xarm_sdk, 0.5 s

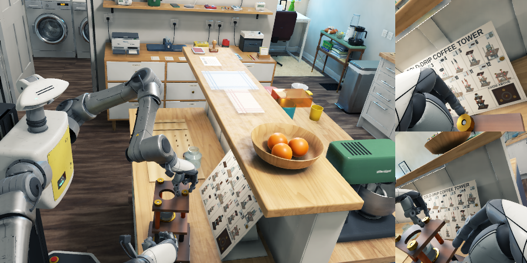R 524 -360 1091, -29 82 -50, 94 33 0, 19, tips 16 33 134, 25 69 135, 6 68 135, -11 69 131. L 599 -116 1074, 0 0 -100, -85 -53 0, 17, tips 15 -27 134, 16 -74 135, 7 -47 80, -11 -44 71. Base. Camera 590 -1080 1888, 3 86 -50, 100 1 8
right.set_servo_cartesian([524.2, -359.8, 1090.5, -179.7, -60.2, 108.9])
right.set_gripper_position(157)
right.move_thumb(15.7, 33.1, 134.1)
right.move_index(24.8, 68.6, 135.5)
right.move_middle(6.5, 68.2, 134.9)
right.move_ring(-11.3, 69.3, 131.4)
left.set_servo_cartesian([598.8, -116.1, 1073.8, -179.9, 0.0, -58.0])
left.set_gripper_position(141)
left.move_thumb(14.7, -27.3, 134.3)
left.move_index(16.4, -74.4, 135.5)
left.move_middle(7.0, -47.0, 79.8)
left.move_ring(-10.8, -43.5, 71.5)
base.move(0.0, 0.0, 0.0)

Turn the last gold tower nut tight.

right.set_servo_cartesian([524.2, -360.7, 1090.1, -179.7, -60.3, 108.9])
right.set_gripper_position(158)
right.move_thumb(16.0, 32.8, 134.2)
right.move_index(24.6, 68.5, 135.7)
right.move_middle(6.5, 68.4, 135.0)
right.move_ring(-11.3, 69.4, 131.4)
left.set_servo_cartesian([599.0, -115.7, 1073.9, -179.9, 0.2, -59.0])
left.set_gripper_position(63)
left.move_thumb(16.5, -35.7, 134.3)
left.move_index(16.5, -70.9, 135.6)
left.move_middle(6.9, -47.0, 79.3)
left.move_ring(-10.8, -43.2, 70.8)
base.move(0.0, -0.1, 0.0)
